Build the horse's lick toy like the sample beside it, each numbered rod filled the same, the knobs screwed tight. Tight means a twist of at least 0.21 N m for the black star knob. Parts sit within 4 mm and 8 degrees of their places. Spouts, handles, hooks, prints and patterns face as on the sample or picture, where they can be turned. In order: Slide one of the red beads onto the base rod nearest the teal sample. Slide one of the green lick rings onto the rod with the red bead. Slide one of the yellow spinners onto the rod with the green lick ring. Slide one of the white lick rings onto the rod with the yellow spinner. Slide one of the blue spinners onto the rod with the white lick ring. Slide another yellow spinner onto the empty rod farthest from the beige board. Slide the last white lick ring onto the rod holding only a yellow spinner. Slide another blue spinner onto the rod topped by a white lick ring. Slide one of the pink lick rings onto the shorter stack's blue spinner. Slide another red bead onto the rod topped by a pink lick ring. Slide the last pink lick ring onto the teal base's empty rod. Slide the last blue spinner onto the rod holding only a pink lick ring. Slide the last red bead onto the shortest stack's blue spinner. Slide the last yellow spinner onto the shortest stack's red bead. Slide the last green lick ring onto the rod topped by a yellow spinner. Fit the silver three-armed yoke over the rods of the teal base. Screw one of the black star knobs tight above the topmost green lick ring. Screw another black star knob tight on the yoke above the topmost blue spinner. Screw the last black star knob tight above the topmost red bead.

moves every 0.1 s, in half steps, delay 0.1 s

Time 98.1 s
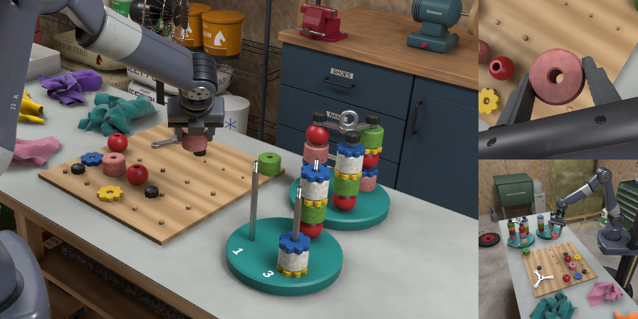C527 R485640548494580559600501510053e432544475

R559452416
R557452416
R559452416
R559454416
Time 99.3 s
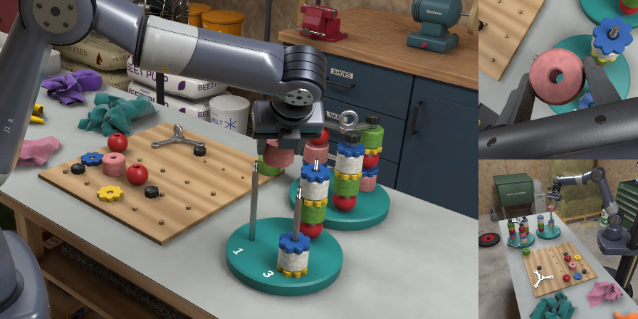C527 R526620492494580560600500509053e446548454

R538508446
R521506465
R509502484
hold
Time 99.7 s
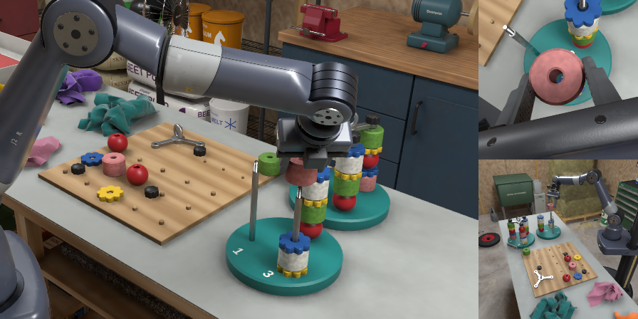C527 R534622481494580560600500509053e454553449

R497496501
hold
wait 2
R497498501
R495498502
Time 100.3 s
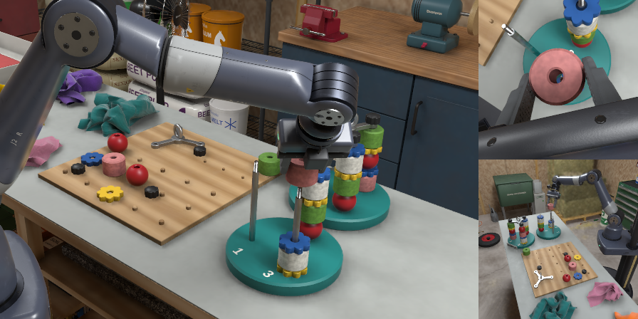C527 R534622481494580560600500509053e455554449

hold
hold
hold
R499510497
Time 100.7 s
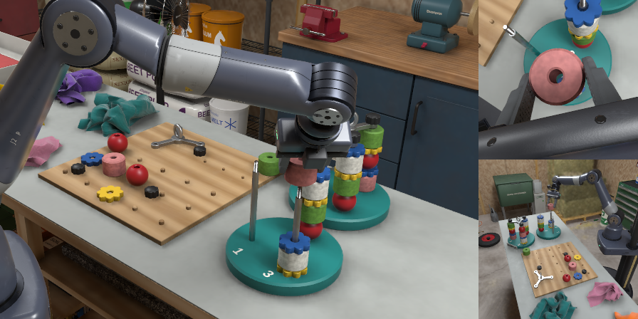C527 R534621482494580560600500509053e454553449

R499522497
R498528499
R498532499
R498536499
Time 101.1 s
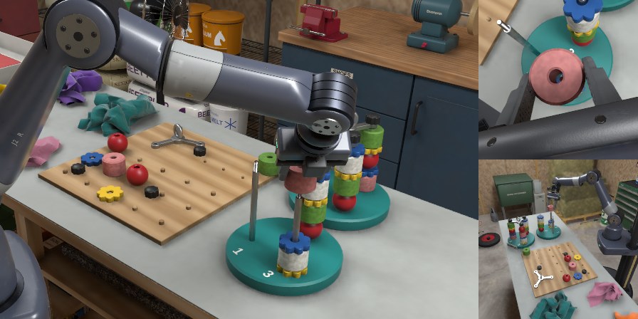C527 R534626481494580560600500509053e455554449

R498542499
R498558499
R498574499
R498574499
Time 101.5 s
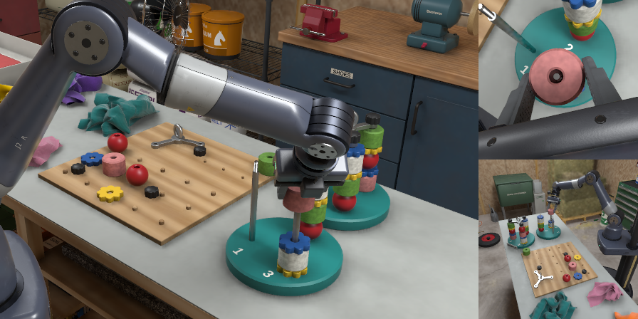C527 R534636481494580560600500509053e458557449

R498564499
R498544499
R498526499500500500518
R496510498
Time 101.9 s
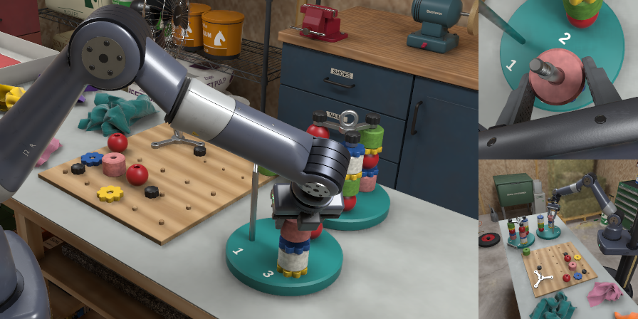C527 R534651481494580560600500509053e463561449

hold
R498498499
hold
hold
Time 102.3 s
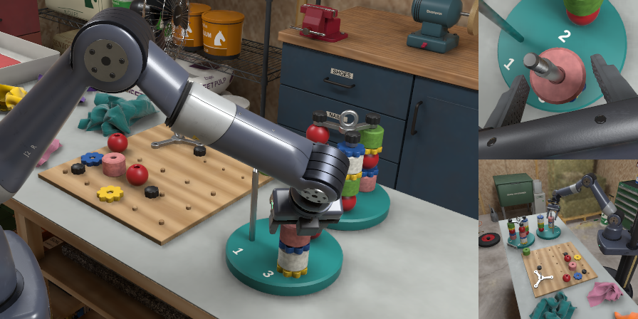C527 R533652481494580560600500509071e464562449

R499484487
R500464474
R497434460
R493414456500500500496
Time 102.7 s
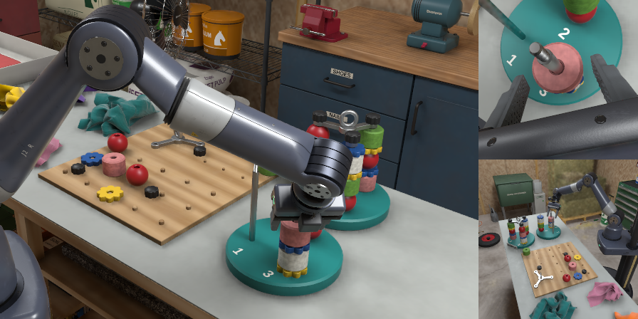C527 R534647478494580560600500509071e462561447

R477402471
R462402497500498500500
R448412530500496500500
R440426555500496500500
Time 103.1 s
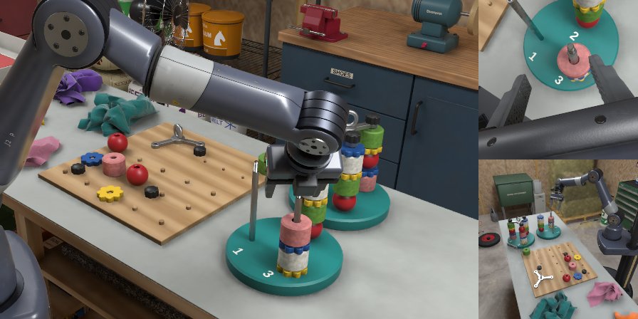C527 R528626474494580560600500510067e453553446

R431448571500496500500
R427468576502496501500
R424492577502496501500
R424512577500496500500
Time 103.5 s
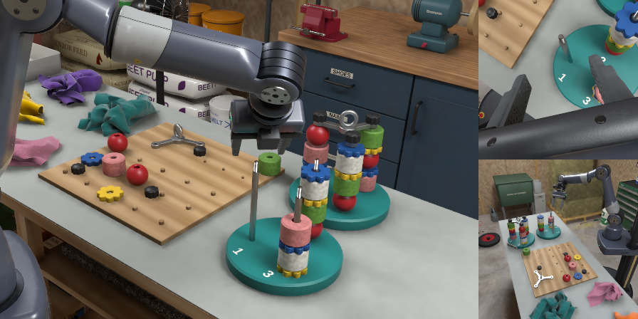C527 R513616489492580560599500513067e439543451

R426530577500496500500
R428542574
R431550571500496500500
R432552569500496500500
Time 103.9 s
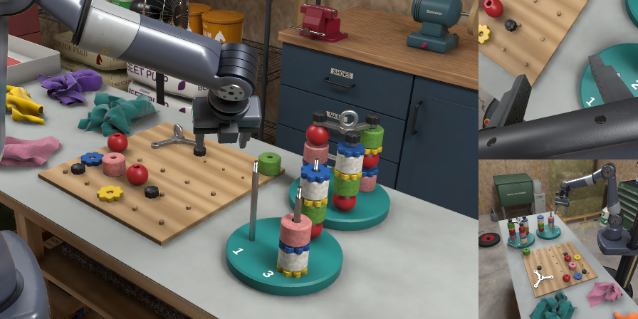C527 R497624506491580559599500515067e428539456

R434552570502496501500
R432552569
R432554569500496500500
R432552569
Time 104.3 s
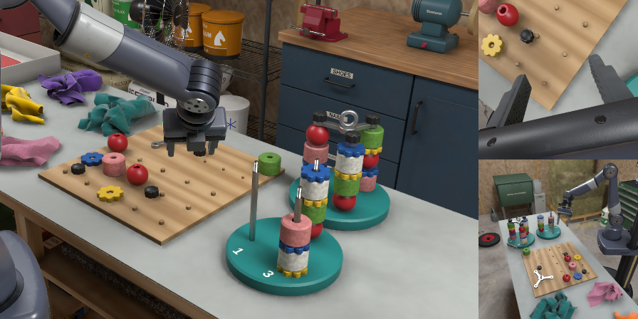C527 R482636521489580559598500518067e425538461

R434552570500496500500
R432552569
R432552569500498500500
R434550570502496501500
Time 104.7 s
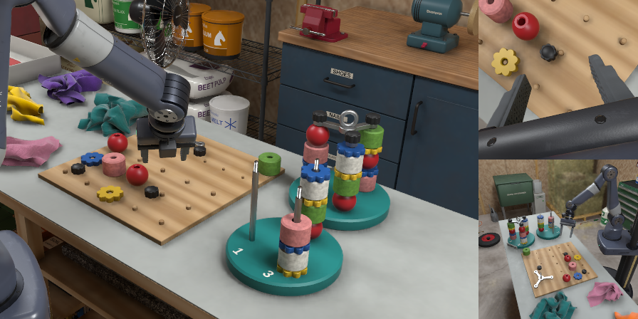C527 R467648537488580558598500520067e425539468

R438548565502496501500
R446544555
R459530541500498500500
R474518526
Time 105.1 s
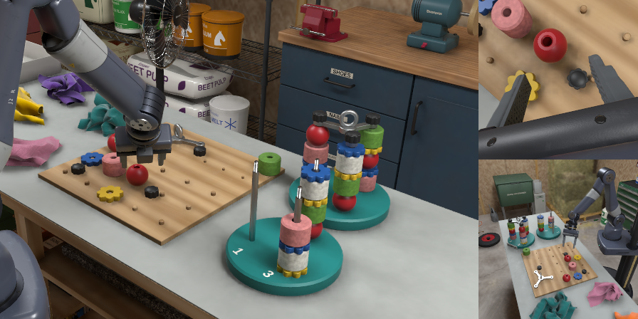C527 R454658550487580558598500522067e426543478

R489506511
hold
R501498498
hold
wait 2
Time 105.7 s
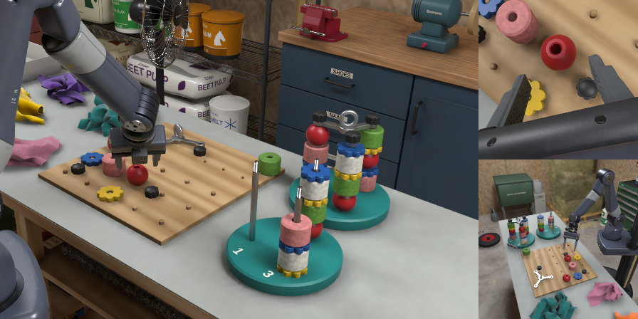C527 R452660553487580558597500523067e426544481

R502498496
hold
hold
R501500498
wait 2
R498508504
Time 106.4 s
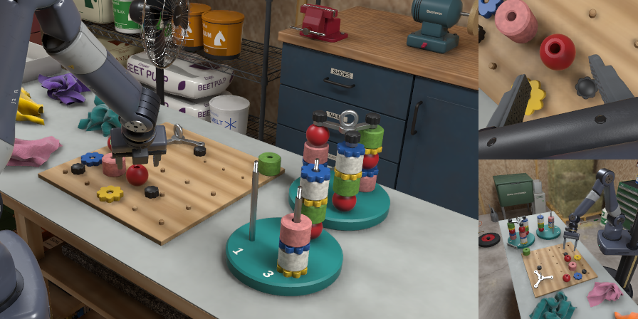C527 R452660552486580558597500523067e426544481

R496518514
R494534526
R491544531
R491544531
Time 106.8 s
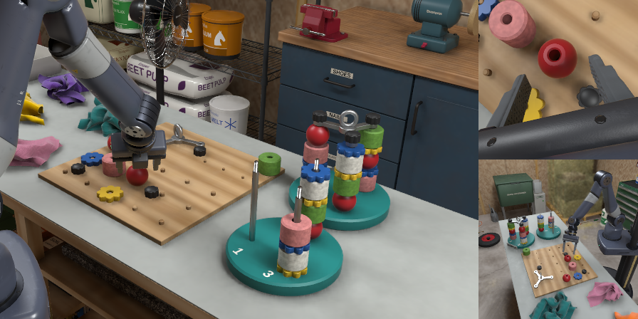C527 R451666557486580558597500523067e428546486

R493536527
R495526517
R498514510
R498506504
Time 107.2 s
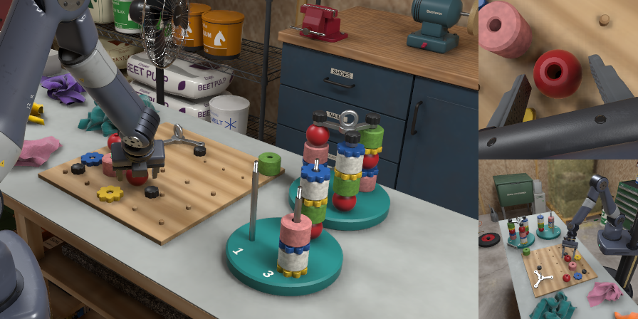C527 R450673562486581558597500523067e432552494

hold
hold
R501498498500500500460
R501498498500500500460
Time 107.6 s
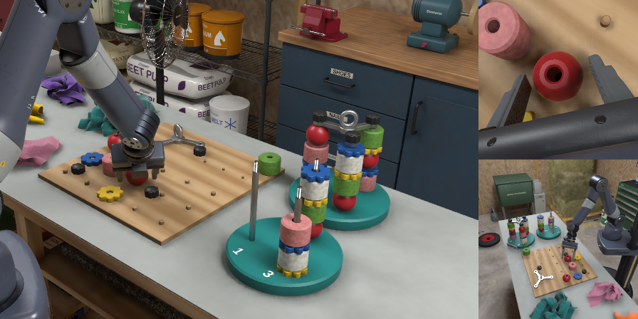C527 R449674562487580558597500523066e432552495

R501498498502500501460
R499498497502500501460
R499498497500500500490
R499498497500500500490
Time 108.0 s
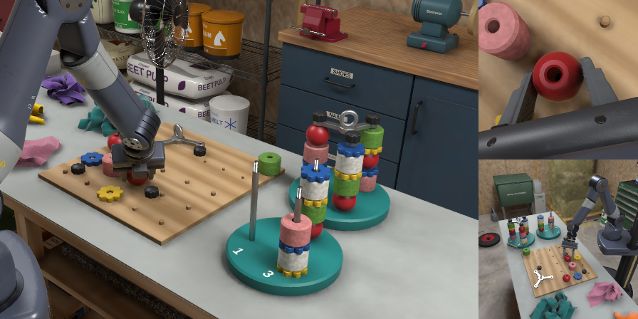C527 R450673562486580558597500523050e432552495

R501498498500500500490
hold
hold
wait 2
R499482497
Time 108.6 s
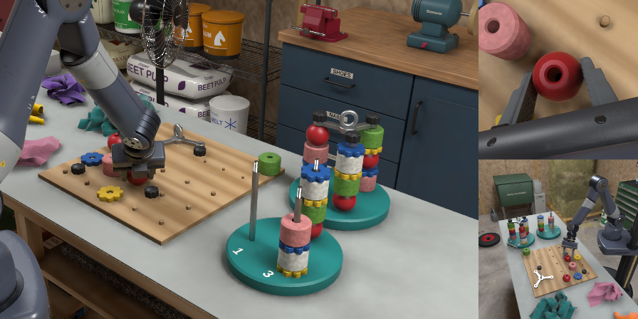C527 R450673562486580558597500523050e432552495

R502460496
R512432488500504500500
R523414475500510500500
R542420457500516500500
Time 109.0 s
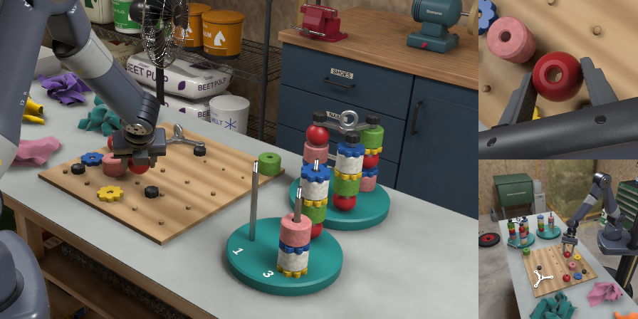C527 R452663561488580558598500521050e429548489

R559432442500522500500
R569444434500526500500
R571450430500526500500
R570452432500526500500
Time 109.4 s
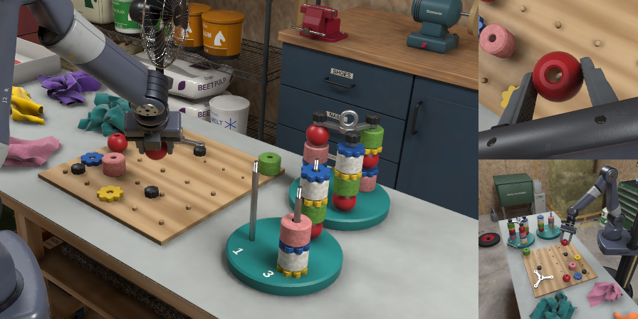C527 R465648549498580560600500504050e423541475

R570452432500528500500
R571454430500528500500
R571454430500526500500
R571452430498526499500
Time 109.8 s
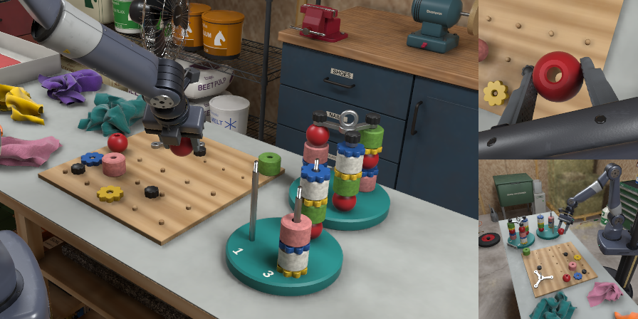C527 R480638534510580559599501483050e419538465

R570454432498528499500
R571456430500528500500
R574458427501528498500
R575464425500528500500
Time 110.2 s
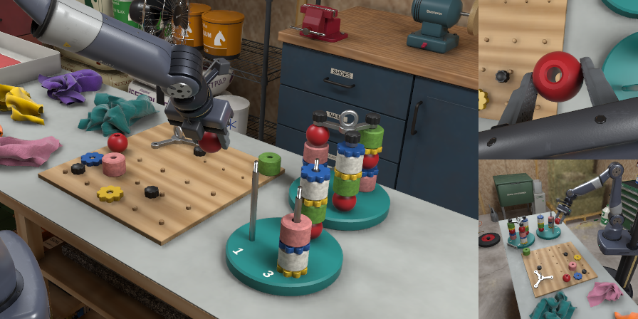C527 R496628519522580556593501463050e417536459

R575470425500530500500
R578478424498530499500
R578486424498530499500
R578494422500530500500
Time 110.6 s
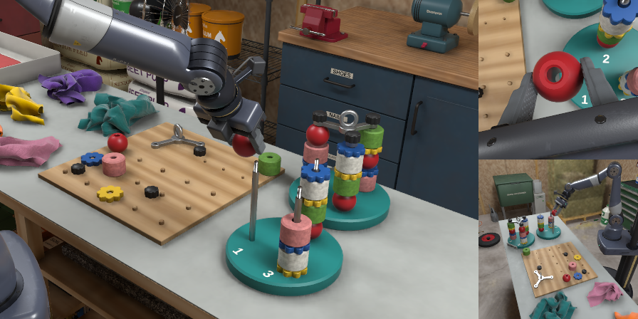C527 R513622502533580550583500444050e419537456

R576498422501530498500
R572500426499528497500
R562502435498524499500
R546502452500518500500
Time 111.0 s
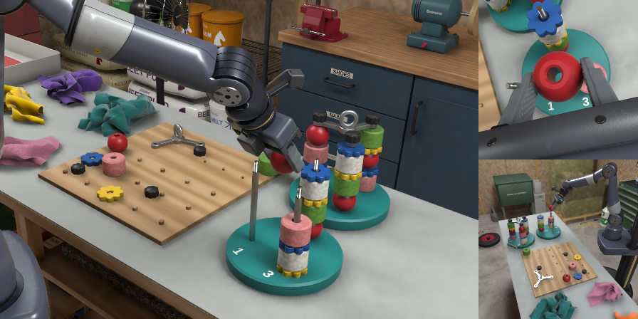C527 R530622486543580541569500428050e427539454

R528500470500512500500
R510500487
R502498496
hold
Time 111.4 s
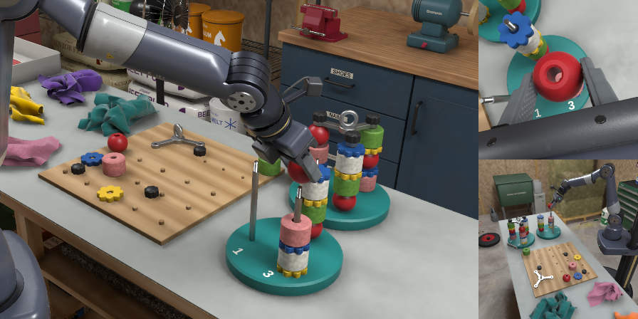C527 R535622481546580538563500423050e431540453

hold
hold
hold
R497500501
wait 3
R498510499
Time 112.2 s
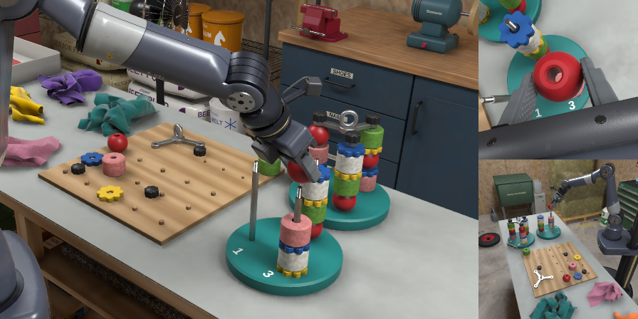C527 R535623481546580538563500423050e431540453

R498522499
R498530499
R498534499
R498536499
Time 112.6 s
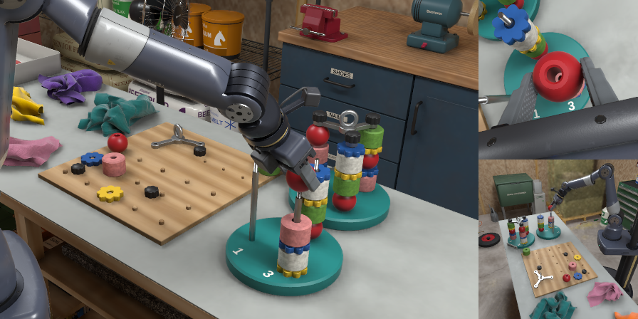C527 R535628481546580538563500423050e432541453

R500540500
R498550499
R498554499
R498542499
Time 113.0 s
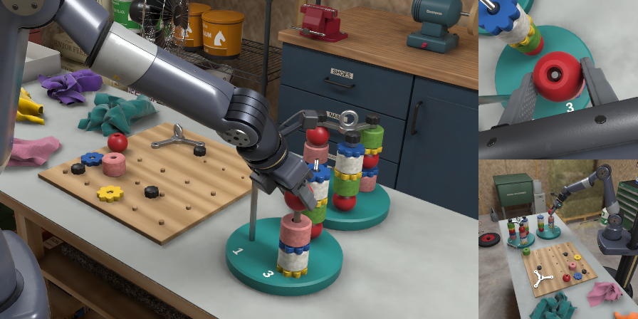C527 R535638481546580538563500423050e437543454

R498526499500502500518
R498510499
hold
hold
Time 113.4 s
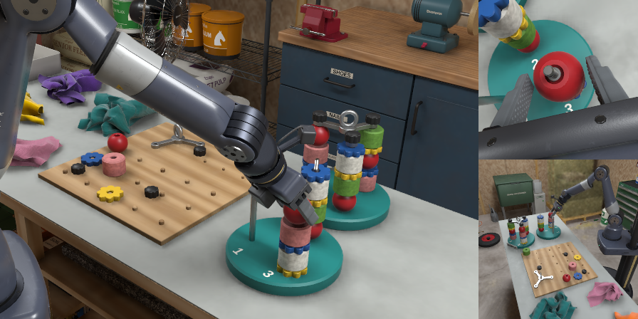C527 R535643481546580538563500422066e440544454

hold
hold
R490484492
R481468483
R469450476
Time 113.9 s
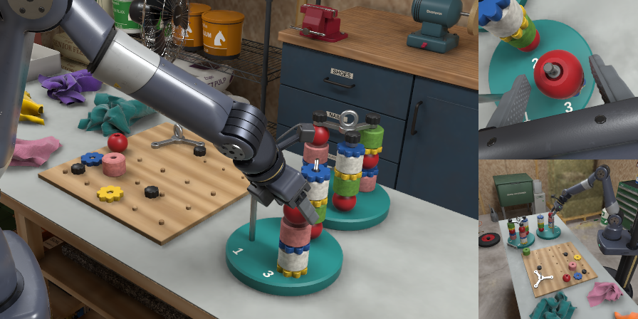C527 R534641480546580537563500422068e439544454

R465442474
R468452484
R471470501
R459486530
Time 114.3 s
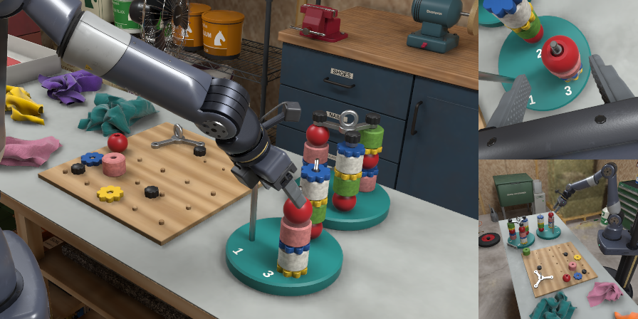C527 R527631476546580537563500422068e428539452

R440494555500500500503
R427498569
R422498576
R421498575500502500500
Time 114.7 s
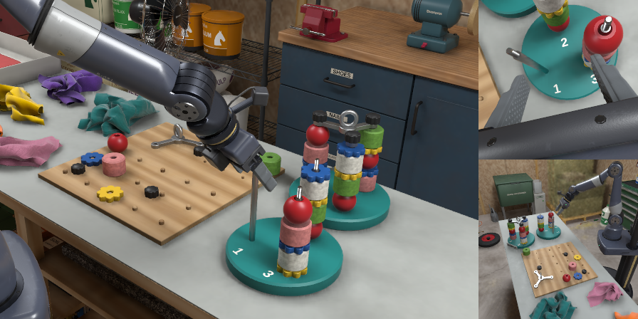C527 R514629488547580537562500422071e417536454

R421500575
R421504575
R421508575502500501500
R422512576
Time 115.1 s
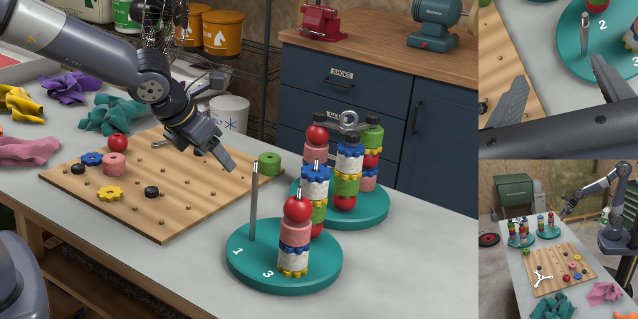C527 R496630505547580536562499421071e406534454

R423516574500502500500
R427520569
R431524566
R434528563
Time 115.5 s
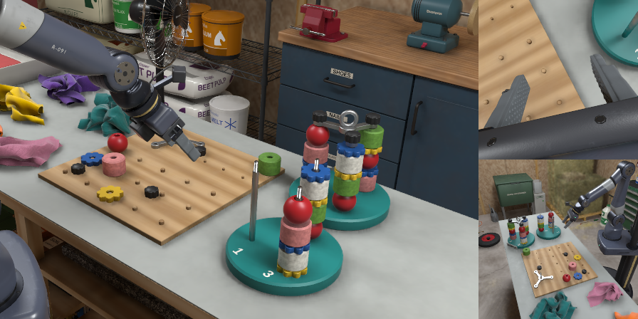C527 R479633521548580536561499421071e401534454

R435532562502502501500
R432534565
R431536566
R430538568501502503500
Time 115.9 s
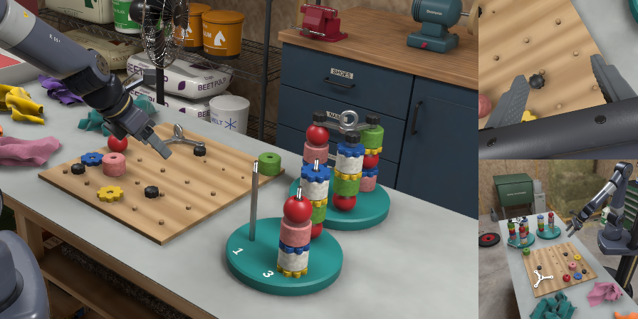C527 R464641535549580536561499420071e404535460

R427538569
R427536569
R427538569502502501500
R427538571
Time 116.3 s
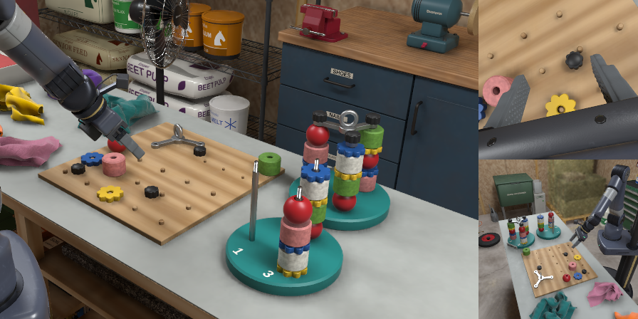C527 R448649550548580535560499420071e405537474

R427536569
R432534565
R439530557
R457520540
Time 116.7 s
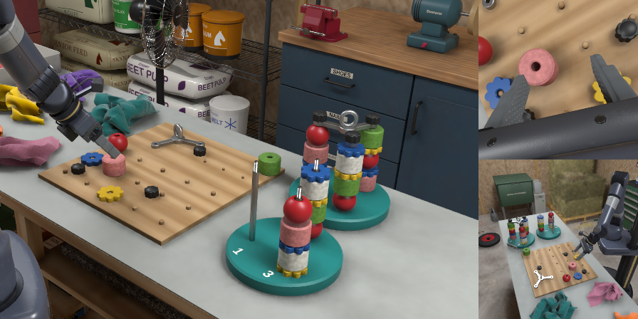C527 R432657565549580535559499419071e402543490

R475512524
R490504509
R497502501500500500500
hold
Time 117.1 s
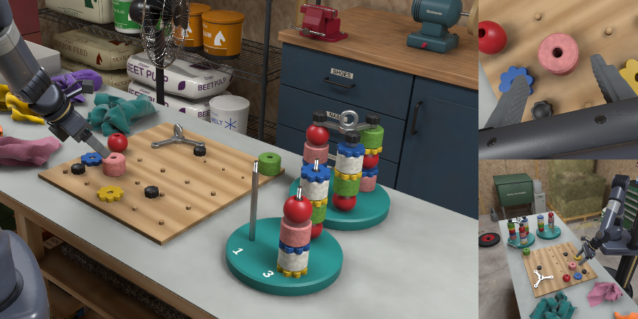C527 R427660570549580535559499419071e399546496

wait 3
R502498496
hold
R503498497
hold
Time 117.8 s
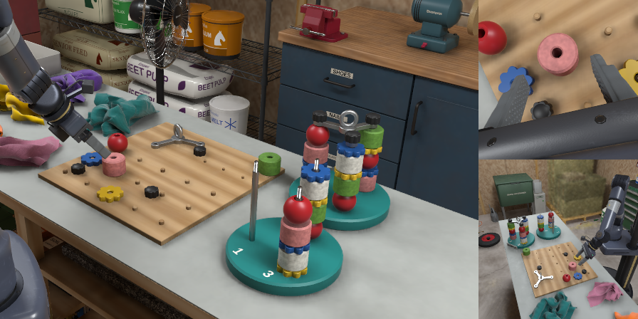C527 R427660570549580535559499419071e399546496

hold
R499498497
R504506502
R514520508
R524536515
